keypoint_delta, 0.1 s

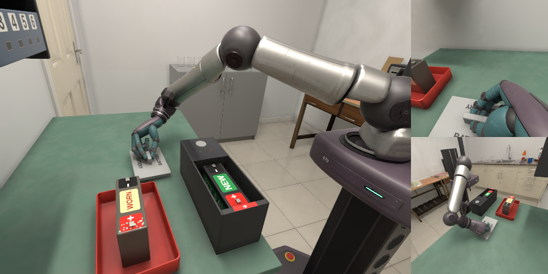R -163 376 575, 24 74 -63, -93 -1 -36, 5, tips 15 34 124, 25 53 125, 6 54 125, -10 40 62, -21 39 56. Base. Camera 410, 3 46 89, 100 -6 0

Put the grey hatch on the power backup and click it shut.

R502449498494500497504500501t506539479i494480490m498481489r500500497l501501498 B500500500
